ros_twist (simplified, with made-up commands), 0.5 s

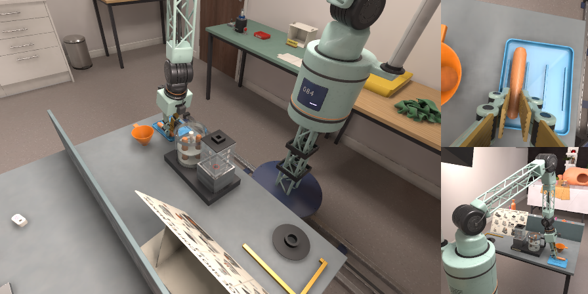R 660 -366 35, 1 -28 -96, -100 -4 0, 17. Camera 1118 428 767, -53 -52 -68, -75 66 7

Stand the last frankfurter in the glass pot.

twist: {linear: {x: -0.001, y: -0.011, z: 0.039}, angular: {x: -0.04, y: -0.02, z: 0.00}}
gripper: {position: 0.020}
